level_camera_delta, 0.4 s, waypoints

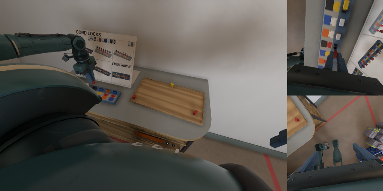R 336 249 51, 0 100 0, 77 0 -64, 110. L -295 417 497, 0 100 -1, 28 1 96, 13. Base. Head 40 48. Camera 1281, 0 74 67, 100 0 0

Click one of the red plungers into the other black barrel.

R500500500 L494516500500499500487
